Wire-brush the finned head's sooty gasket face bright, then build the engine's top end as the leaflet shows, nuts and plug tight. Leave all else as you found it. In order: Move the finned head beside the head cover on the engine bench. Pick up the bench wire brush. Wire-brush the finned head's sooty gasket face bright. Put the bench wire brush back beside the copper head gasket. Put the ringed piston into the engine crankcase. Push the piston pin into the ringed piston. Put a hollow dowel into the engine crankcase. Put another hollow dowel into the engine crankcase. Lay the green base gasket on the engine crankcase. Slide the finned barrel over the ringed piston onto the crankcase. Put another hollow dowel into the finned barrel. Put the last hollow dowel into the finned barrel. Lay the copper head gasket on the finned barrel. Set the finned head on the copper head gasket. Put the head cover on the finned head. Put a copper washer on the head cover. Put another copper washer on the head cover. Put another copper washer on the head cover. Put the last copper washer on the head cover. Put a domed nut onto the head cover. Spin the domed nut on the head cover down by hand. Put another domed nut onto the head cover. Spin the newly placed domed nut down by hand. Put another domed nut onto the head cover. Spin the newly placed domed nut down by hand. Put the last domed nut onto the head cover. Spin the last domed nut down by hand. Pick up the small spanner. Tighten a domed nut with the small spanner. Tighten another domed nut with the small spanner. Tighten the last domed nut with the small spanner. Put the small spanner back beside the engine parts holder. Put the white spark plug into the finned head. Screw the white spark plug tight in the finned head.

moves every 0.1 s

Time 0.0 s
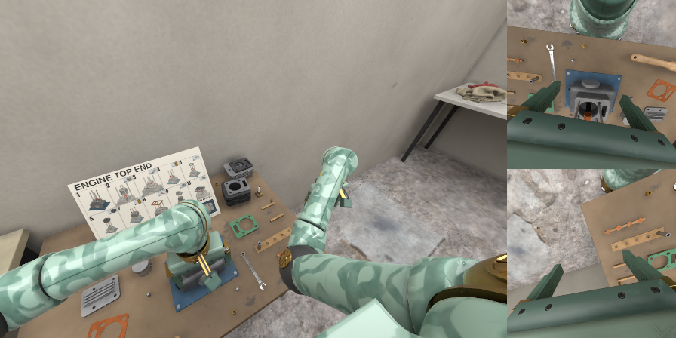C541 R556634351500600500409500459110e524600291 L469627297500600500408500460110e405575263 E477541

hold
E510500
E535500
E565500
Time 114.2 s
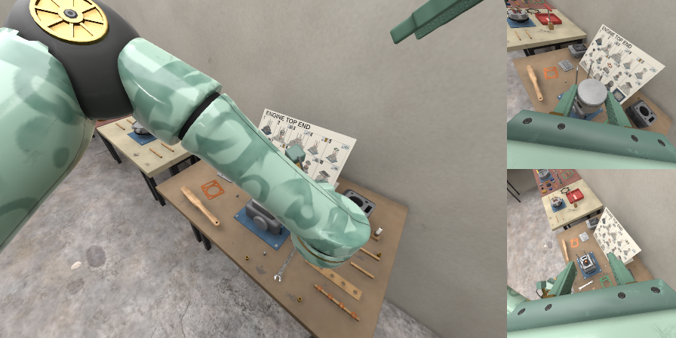C541 R556508338459570558582500558060e621516273 L518577330493550586600500508051e464507296 E500541

hold
hold
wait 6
L499498500
L499498501
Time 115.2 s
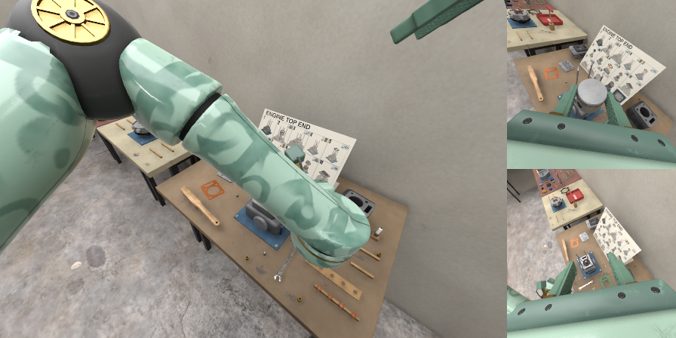C541 R556508338459570558582500558060e621516273 L518577330493550586600500509051e465507296 E500541

hold
hold
hold
L499501509
L498502520
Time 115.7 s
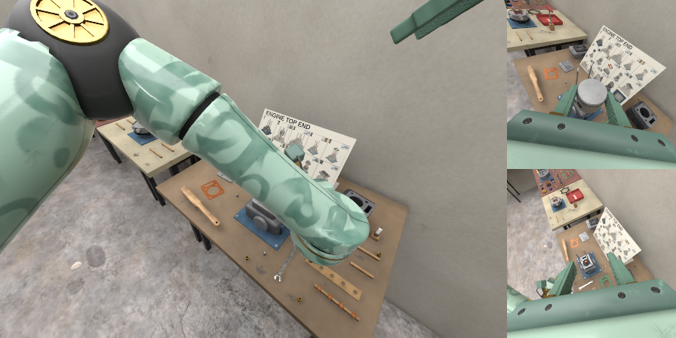C541 R556508338459570558582500558060e621516273 L518577332493550586600500509051e464507296 E500541

L496503531
L495503537
L495504539
L495505538
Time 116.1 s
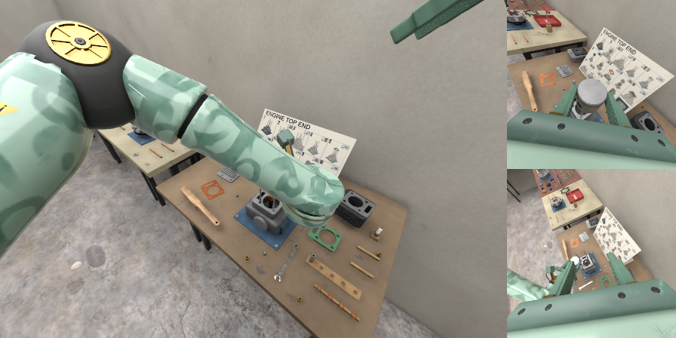C541 R556508338459570558582500558060e621516273 L516579344492550586600500509051e459512300 E500541

L496507532
L496509525500500500500
L498508514
L499506504
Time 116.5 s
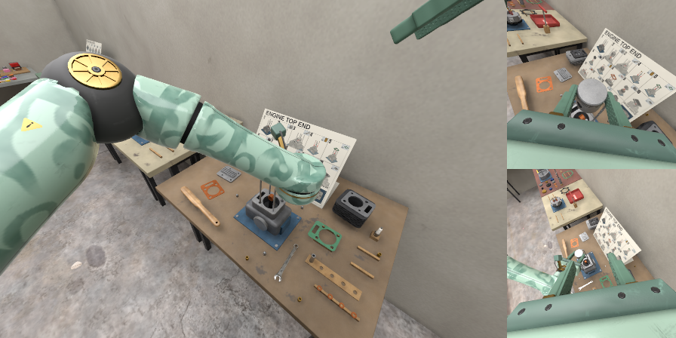C541 R556508338459570558582500558060e621516273 L514583357492550586600500509051e457518302 E500541

L500504499
L500502499
hold
hold
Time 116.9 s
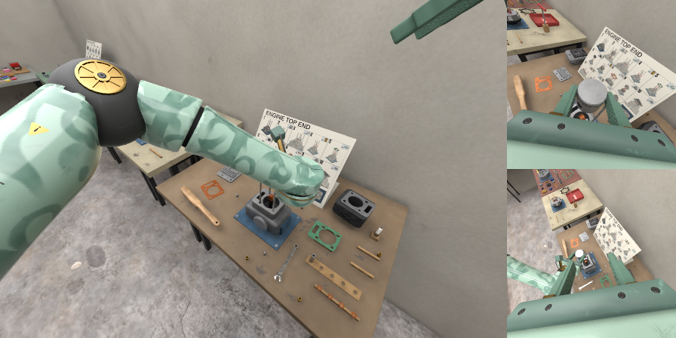C541 R556508338459570558582500558060e621516273 L515584357492550586600500509051e457519302 E500541

hold
L500500499
L500502499
L500503499
L500503499
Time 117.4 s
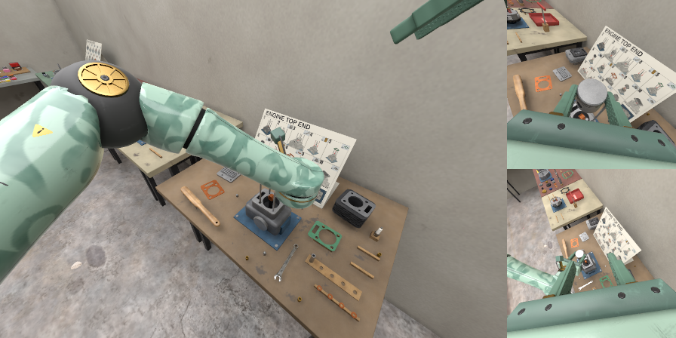C541 R556508338459570558582500558060e621516273 L515585357492550586600500509051e457519302 E500541

L500503499
L500503499
L499503500
L499503500
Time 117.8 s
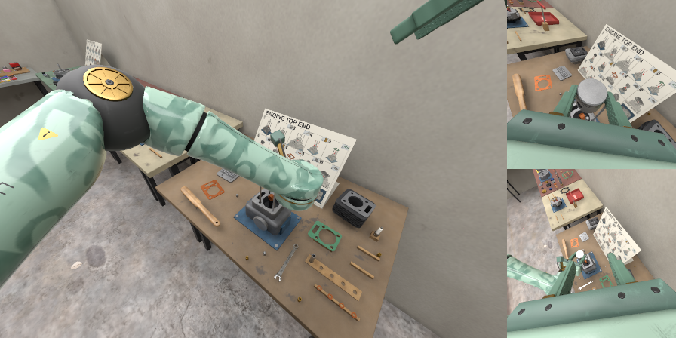C541 R556508338459570558582500558060e621516273 L515587357492550586600500509051e458520303 E500541

L500503500
L500503499
L500503499
L500502499
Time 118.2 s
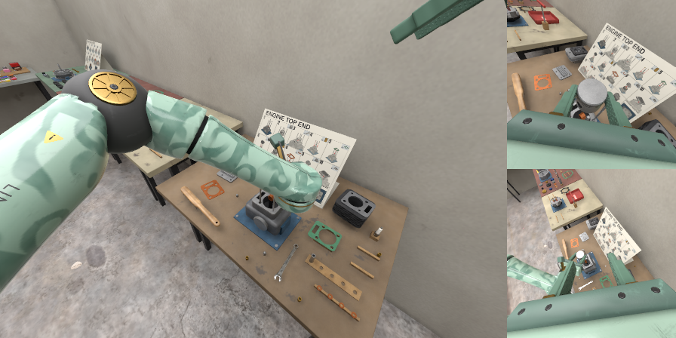C541 R556508338459570558582500558060e621516273 L515589357492550586600500509051e458521303 E500541

L500502499
hold
hold
hold
L500506500
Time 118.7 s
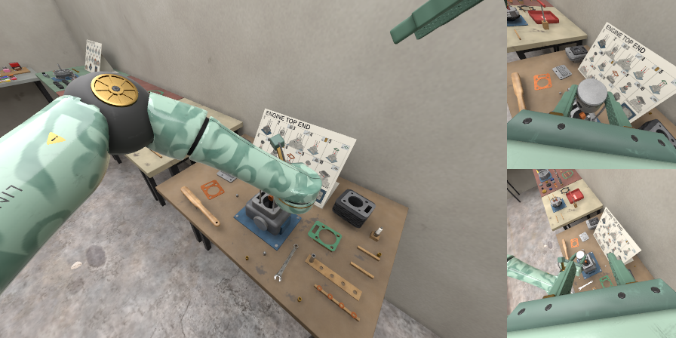C541 R556508338459570558582500558060e621516273 L515589357492550586600500509051e458522303 E500541

L500513500
L500521499
L499525499
L499527499e510514499
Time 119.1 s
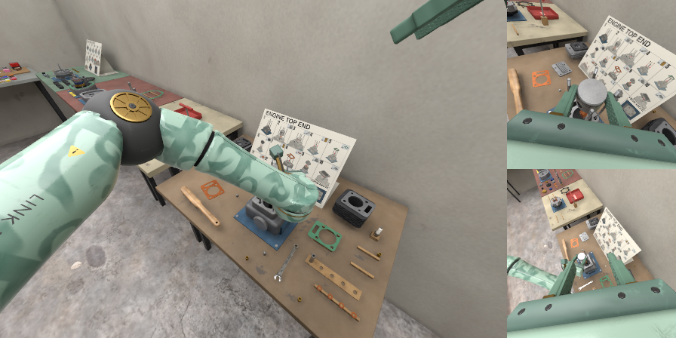C541 R556508338459570558582500558060e621516273 L515598357492550586600500509051e460528303 E500541

L500526500e512513498
L500523499e510512498
L500521499e509511498
L500515500
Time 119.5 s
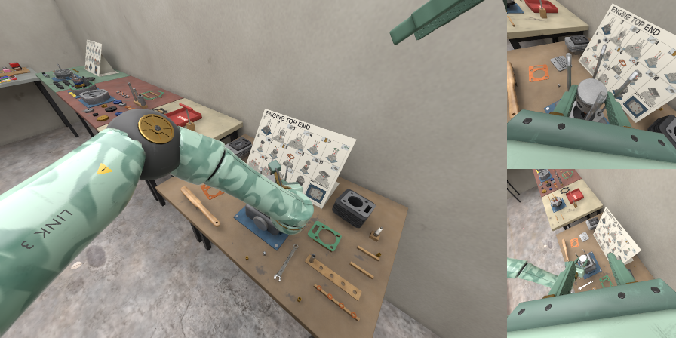C541 R556508338459570558582500558060e621516273 L515608358492550586600500509051e464533303 E500541

L500512499
L500508499
L499506499
L499504499
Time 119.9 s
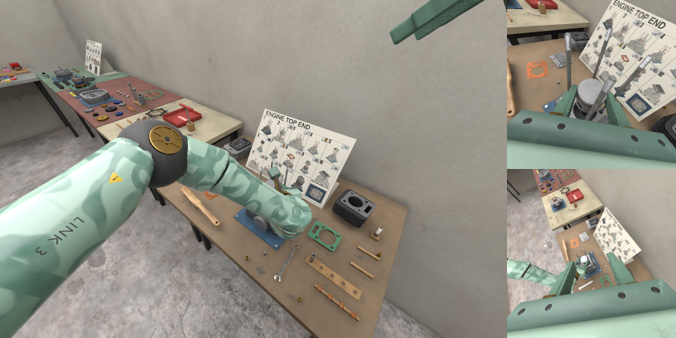C541 R556508338459570558582500558060e621516273 L515612357492550586600500509051e465536303 E500541

hold
L500500500
hold
hold
L500499499
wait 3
L500500499
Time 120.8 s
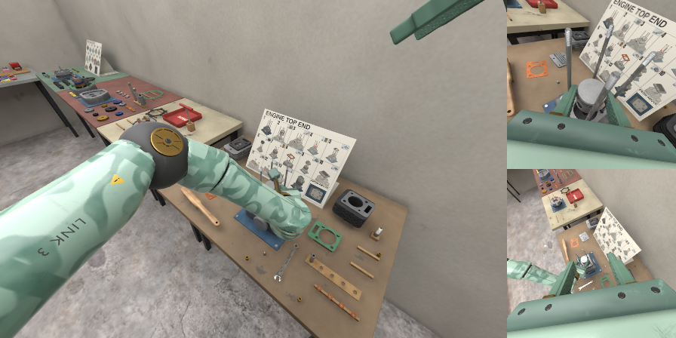C541 R556508338459570558582500558060e621516273 L515613357492550586600500509051e465537303 E500541

L500502499e503500499
L500503499e503501499
L500502499e503501499
L500503500e502501499
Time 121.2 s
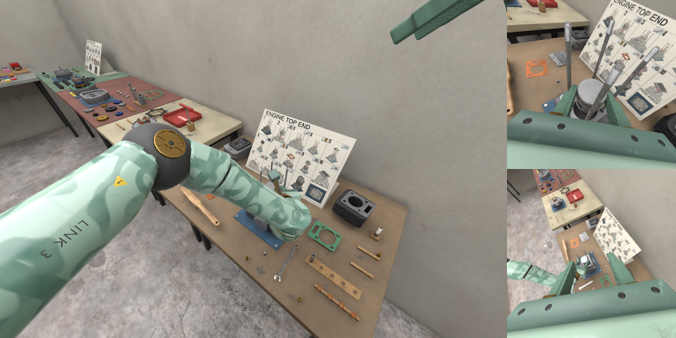C541 R556508338459570558582500558060e621516273 L515614357492550586600500509051e466537302 E500541

L500504500
L500504499
L500504499
L500506499
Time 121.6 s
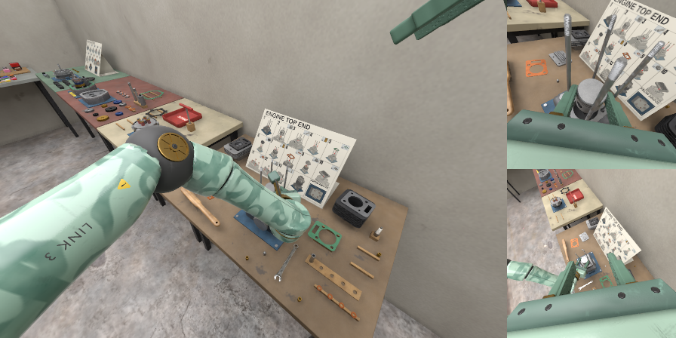C541 R556508338459570558582500558060e621516273 L515615357492550586600500509051e467538302 E500541

L500499500
hold
L500499500
hold
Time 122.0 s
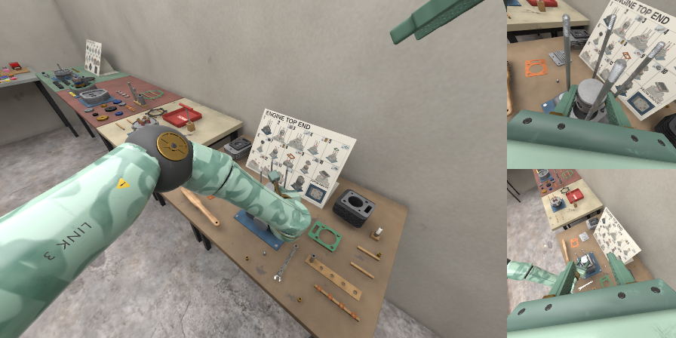C541 R556508338459570558582500558060e621516272 L515615357492550586600500509051e466538302 E500541

hold
hold
hold
L500501499
L500501499
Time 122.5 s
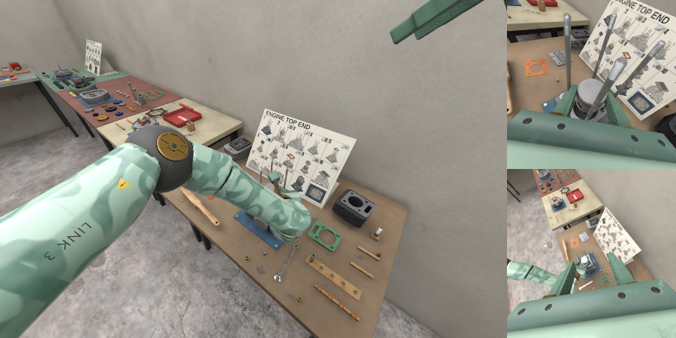C541 R556508338459570558582500558060e621516273 L515616357492550586600500509051e467538302 E500541

L500502500
L499502500
L500502499
L500502499
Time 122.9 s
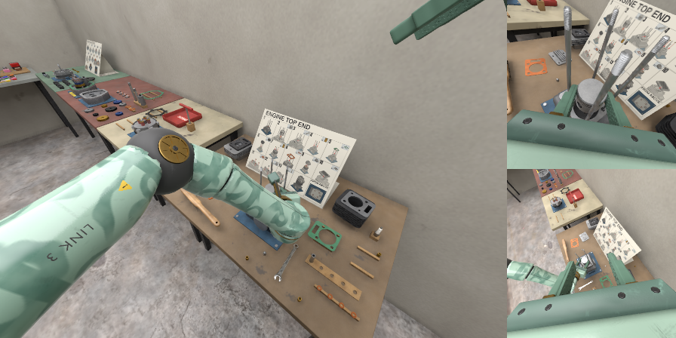C541 R556508338459570558582500558060e621516273 L515616357493550586600500509051e467539302 E500541

L500503499
hold
L500502500
L500502499
L499502499
L499502500
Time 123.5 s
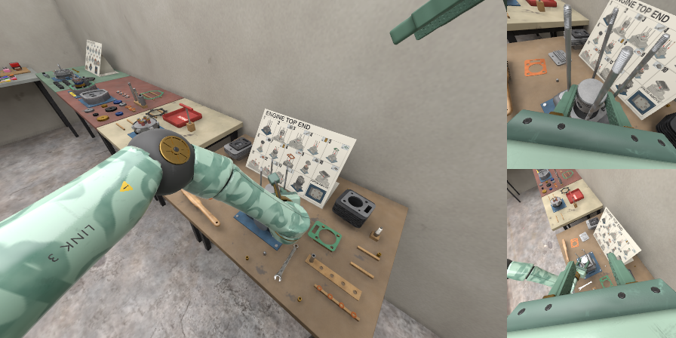C541 R556508338459570558582500558060e621516273 L515617357493550587600500508051e467539302 E500541

L500502500499500500500
L500502499499501500500
L501501499499502500500
L501500499
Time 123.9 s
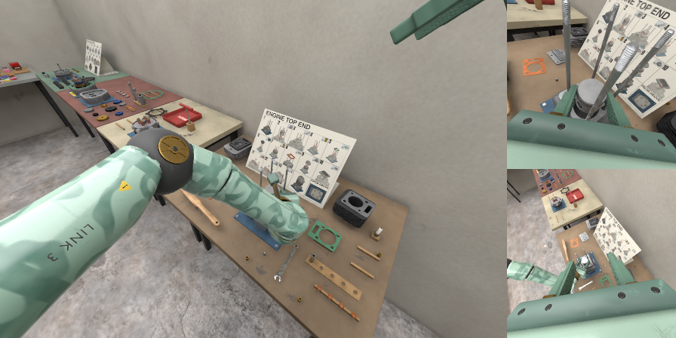C541 R556508338459570558582500558060e621516272 L515617357494551586600500506051e466539302 E500541

L501500499500501500500
L500502499
L500503499
L500503500
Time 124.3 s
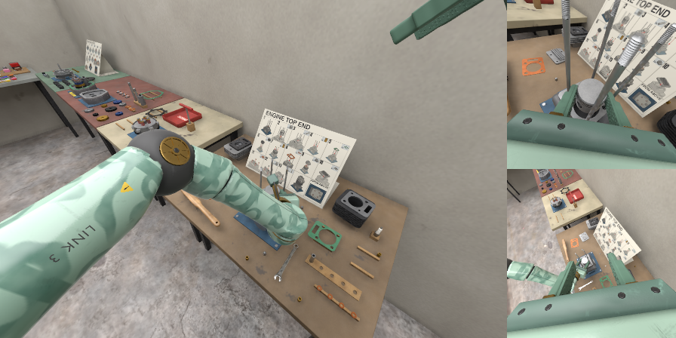C541 R556508338459570558582500558060e621516273 L515619357495551586600500506051e467539302 E500541

L500502500501500501500
L500502499
L500503499
L500503500
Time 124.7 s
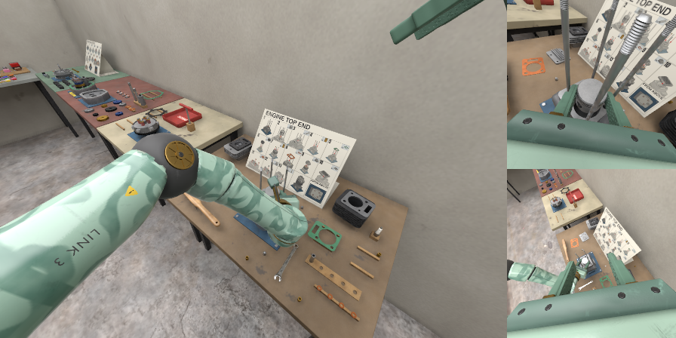C541 R556508338459570558582500558060e621516273 L515620357494550587600501506051e468540301 E500541

L500503500
L500503500
L500503500
L500502500
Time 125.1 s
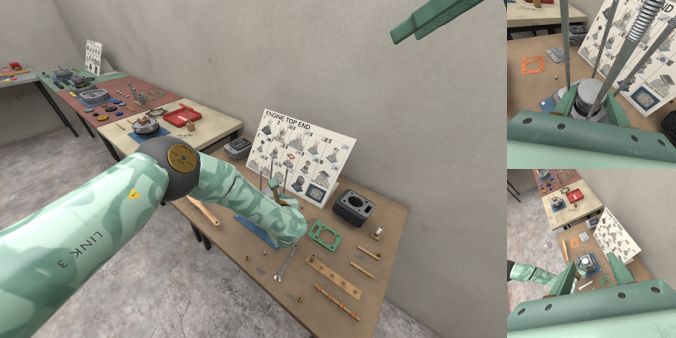C541 R556508338459570558582500558060e621516273 L515621357494550586600501506051e468541301 E500541

L500502500
L499503500
L499503500
L499504500
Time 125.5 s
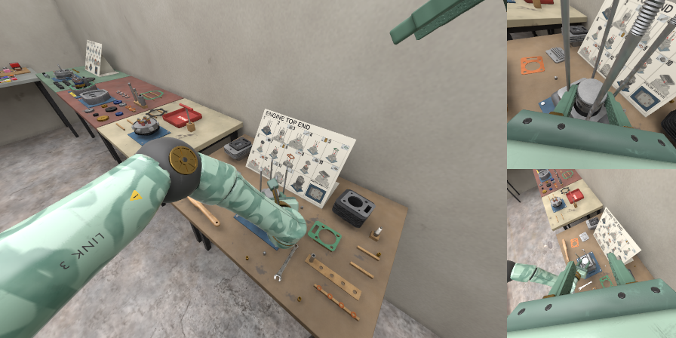C541 R556508338459570558582500558060e621516273 L515622358495549587600501506051e468542301 E500541

L500505500
hold
L499504499
L499503499500500501500
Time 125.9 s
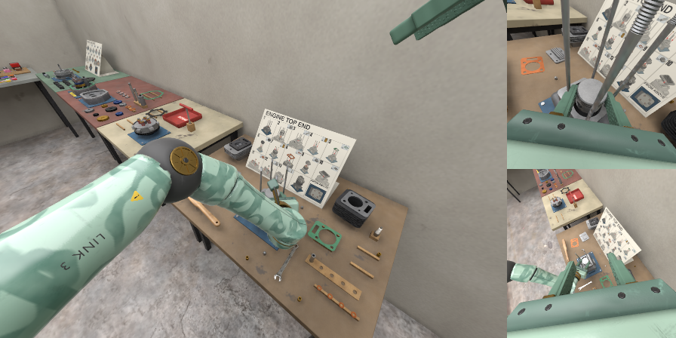C541 R556508338459570558582500558060e621516273 L515622358494549587600501506051e469542301 E500541

hold
L500499500500500500500
hold
hold
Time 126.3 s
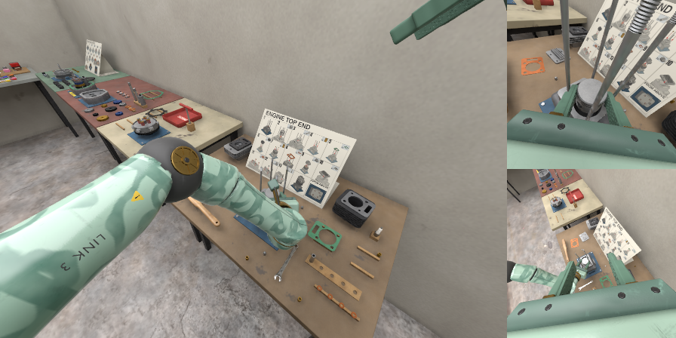C541 R556508338459570558582500558060e621516273 L515622357494549587600502506051e469541301 E500541

hold
R500500499
L500500500500500500510
R499508498499497499500 L500499500500500500505
R497520495498493498490
R496537493498490497500
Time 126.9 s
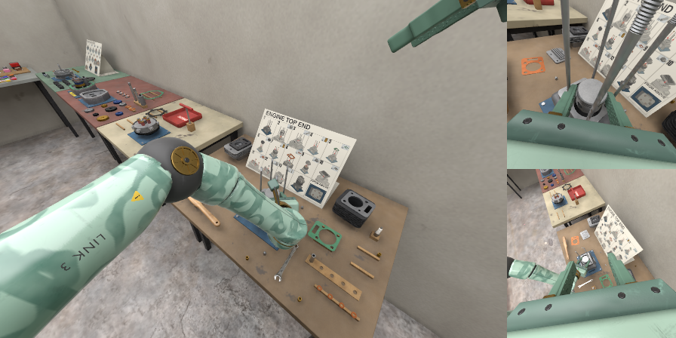C541 R556510338458571556580500560059e622518272 L515622357494549587600502506053e469542301 E500541

R495553490498487496492 Le503497499
R495562489497486497500 L500498494
R495565489497486497493 L501497486
R494564489498485498500 L502494474
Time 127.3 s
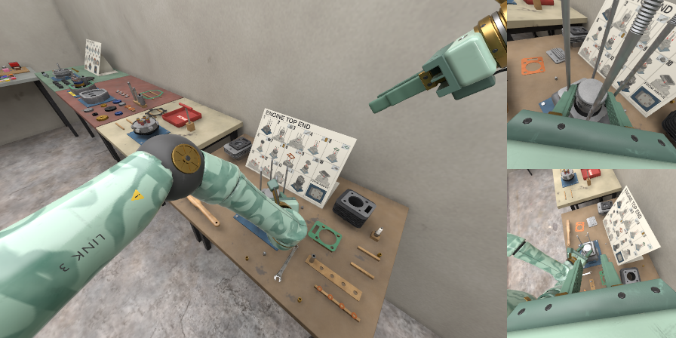C542 R553537333451576544566499575034e628529267 L515621356494549587600501506053e470540300 E500541

R493562486499485498500 L503490462
R494562486499486498500 L502486459
R495564490499486499500 L502485467499500500500
R495565492498486500500 L498485471496499503500
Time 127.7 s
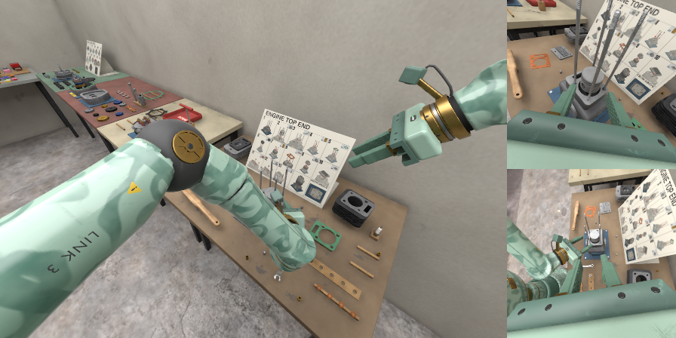C541 R551563329445577532548499587034e631540263 L516616343495549587600501505056e473533299 E500541

R495564490499486500500e502516493 L492482472490498507500e493479501
R495563489499486500500e500515496 L483482476482498512500e477480509
R495563490500486501500 L474485484474498516500
R494564491500486501500 L469488490469499515500
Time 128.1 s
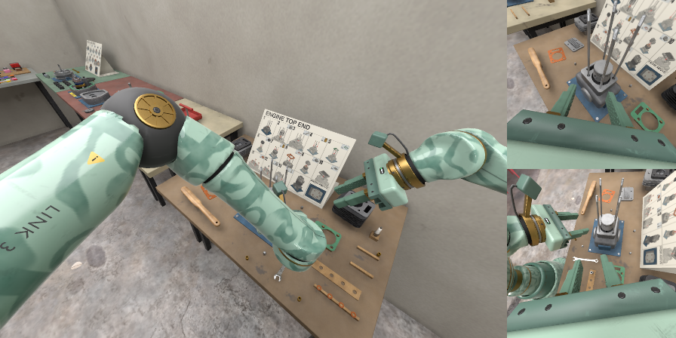C541 R549591325438577518529501596034e631547261 L510610333484566573598518505056e465524301 E500541

R495563491500486501500 L467489492468500512500
R495563490500486502500 L464488492467502507500
R495562489500486503500 L461487493467504501500
R496557490501487503500 L457486495469506493500
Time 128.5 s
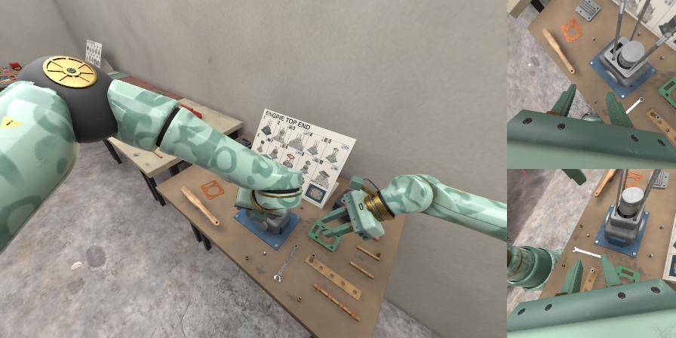C541 R547614321434575507512501599034e627558264 L497605331476587542595529494056e445518304 E500541

R496550492501489502500 L453485497471507485500
R496541494501491502500 L451483499476509480500
R497532494501493501500 L450483501483511478500
R499523495501495501500 L450482502490514481500
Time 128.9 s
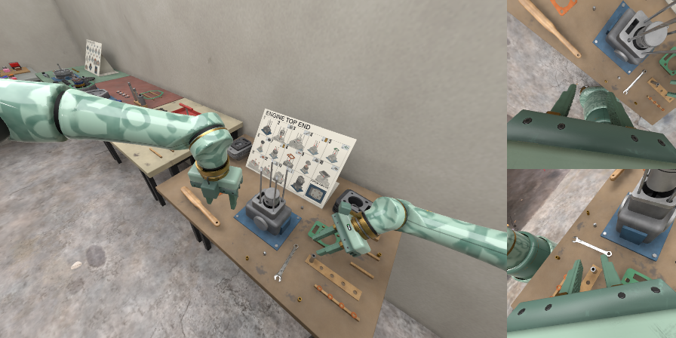C541 R545636317430572496495500600034e623567266 L476598330504600507596498473056e410520299 E500541

R499516497500497501500 L450481504497516484500
R500511498500498501500 L448480506505519490500
R499506499 L446480507511521496500
R500503499 L450482506513521501500
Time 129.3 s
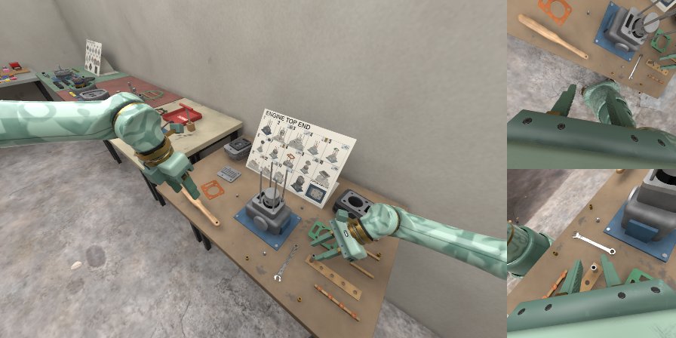C541 R545641316429570494491500600034e621570267 L454590332522597507584485448056e386522284 E500541

L460485505513519505500
R501501500 L472490504511514506500
L484494502507508504500
L493498501503503502500
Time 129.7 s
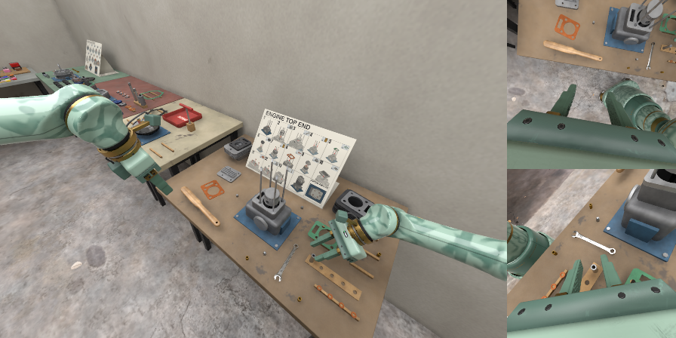C541 R545642317429571494492500600034e621570267 L441585334519596518572499431056e378521275 E500541

L498499501
hold
hold
hold
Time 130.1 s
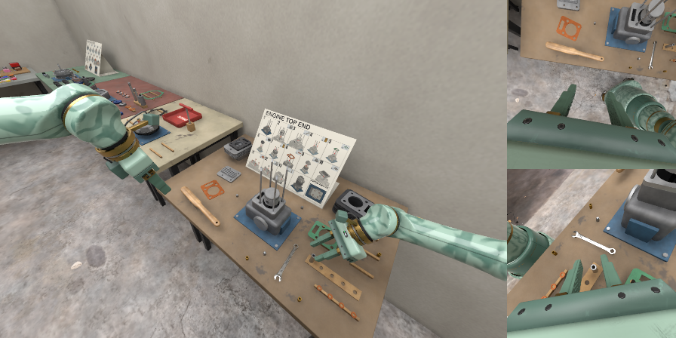C541 R545642316429571494492500600034e621570267 L440585335518596519571500430056e378521275 E500541

hold
hold
R500499500
R500498501
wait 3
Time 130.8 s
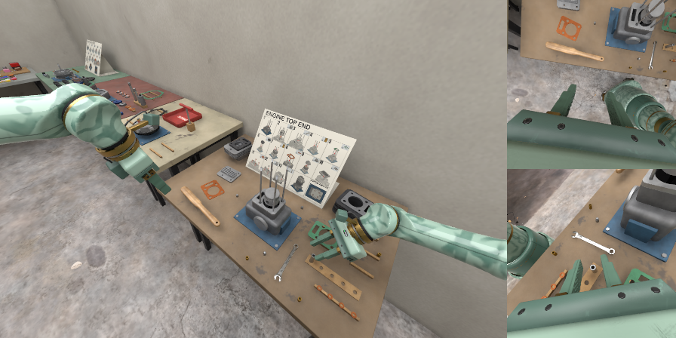C541 R545641317429571494492500600034e621570267 L440585335518596519572500430056e378521275 E500541

R499504499500499500500
R498509499
R498513499
R498514499
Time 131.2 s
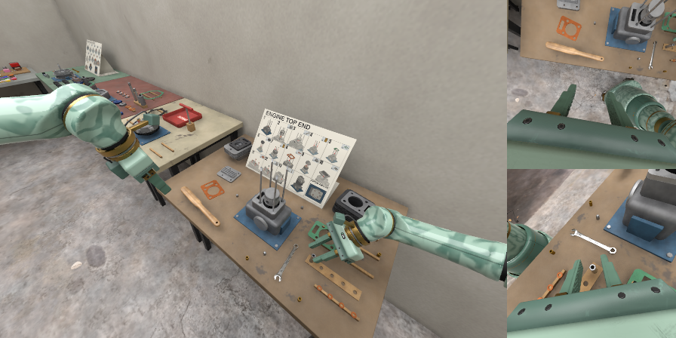C541 R544645317429571493491500600034e619572268 L440585335518596519572500430056e378521275 E500541

R500511499
R500508499
R500505500
R500503500
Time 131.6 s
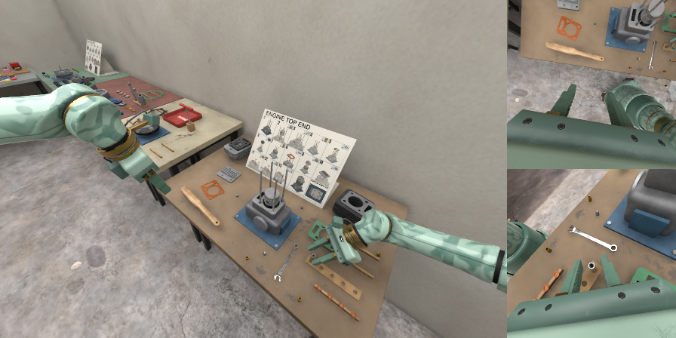C541 R544649317429571493491500600034e618574268 L440585335518596519572500430056e378521275 E500541

hold
hold
R500499499500500500466
hold
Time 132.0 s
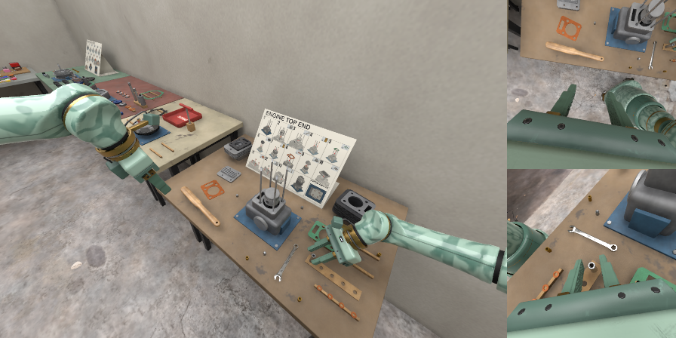C541 R544649316429571493491500600014e618574268 L440585335518596519572500430056e378521275 E500541

R500500500
hold
hold
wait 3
R500493500
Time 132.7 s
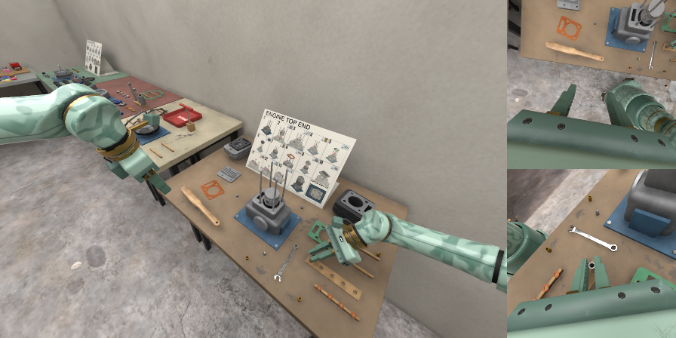C541 R544649317429570493491500600012e618574268 L440585335518596519572500430056e378521275 E500541

R498486499500499499500e505489503
R489480498498497495500
R476478496496493491500
R460483495495489484500
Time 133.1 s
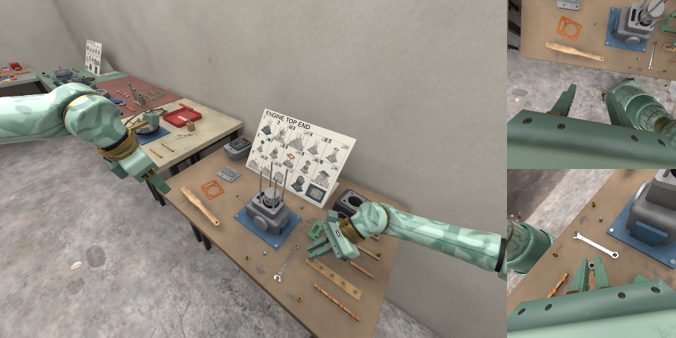C541 R540642316435575488486504599012e617569273 L440585334518597519572500430056e378521275 E500541

R448490496496487477500
R444491501500488470500
R447488507505490467500
R454484513512491466500
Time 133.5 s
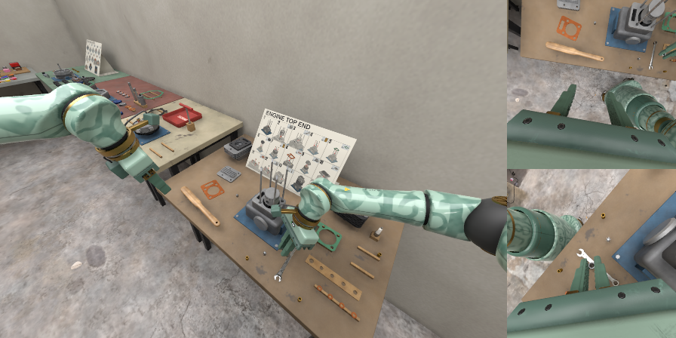C541 R518637316472594479472513595012e594562296 L440585334518597519572500430056e378521275 E500541

R463481517519492468500
R470478521525491472500
R476477524528489476500
R481477526530486479500
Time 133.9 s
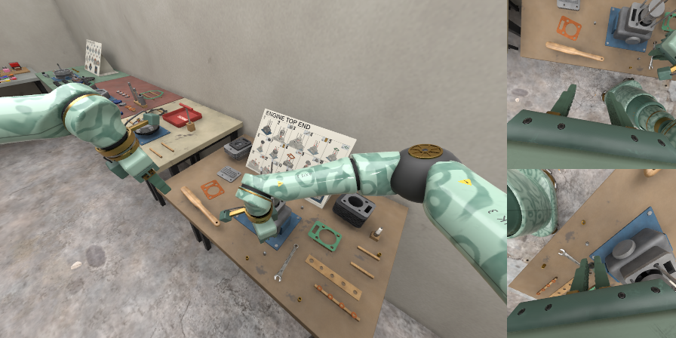C541 R505629325514598511461495592012e563547307 L440585334518597519572500430056e378521275 E500541

R485478526530485482500
R489480523527485485500
R493484519523486488500
R496488515518488491500
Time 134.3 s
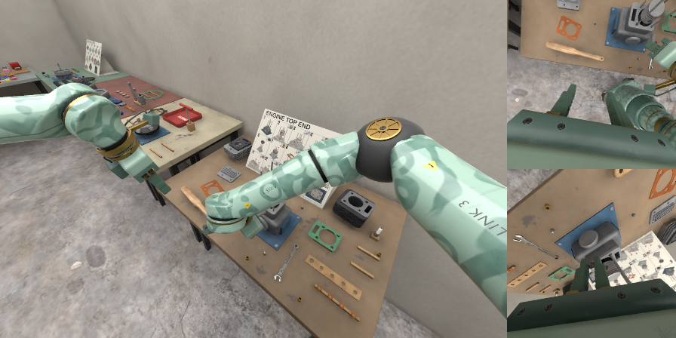C541 R500621335528581552440473575012e545536306 L440585334518597519572500430056e378521275 E500541

R498491511514490493500
R499493508510493495500
R499495505507496496500
R499497503505497498500
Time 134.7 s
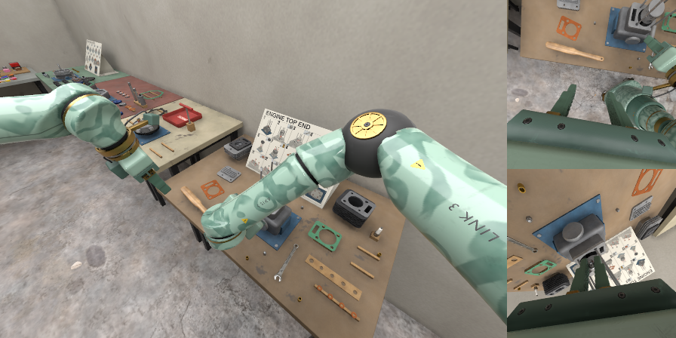C541 R499618339527569567429467563012e540533305 L440585334518596519572500430056e378521275 E500541

R500498501503498499500
R500499500
R500499500
R500499500500500499500
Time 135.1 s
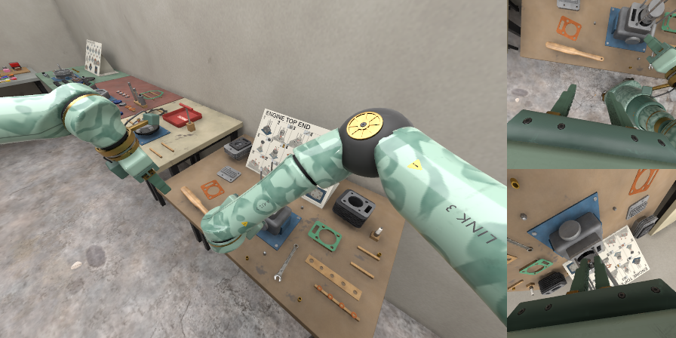C541 R499618340527567570428466560012e539533305 L440585334518596519572500430056e378521275 E500541

hold
hold
hold
hold
R502505500
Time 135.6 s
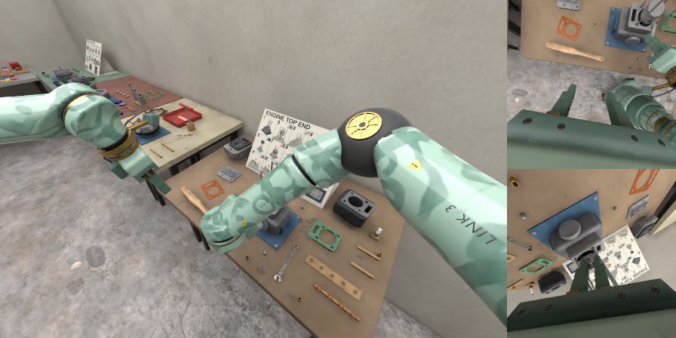C541 R499618340527567570428466560012e539532305 L440585334518596519572500430056e378521275 E500541

R504511501500499500500
R506516502500498500500
R507517502500498500500
R507515503499498500500
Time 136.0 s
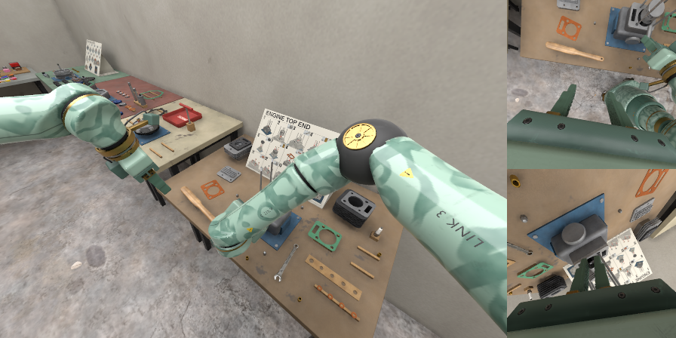C541 R501624341526567570426466559012e540537305 L440585334518596519572500430056e378521275 E500541

R507510505
R506505505
R504501504
R502499502
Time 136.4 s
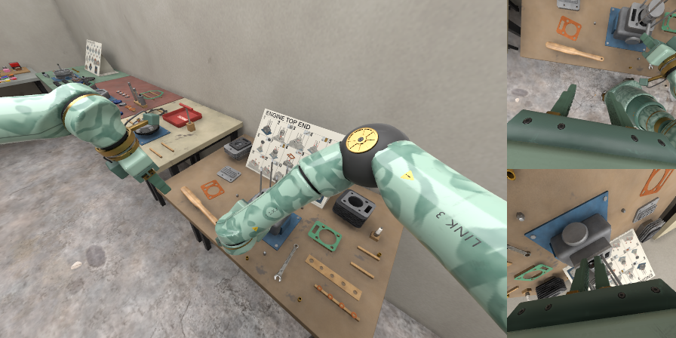C541 R504627343525567570426467559012e542539306 L440585334518596519572500430056e378521275 E500541

R501499501
hold
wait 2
R500499500
R501499501
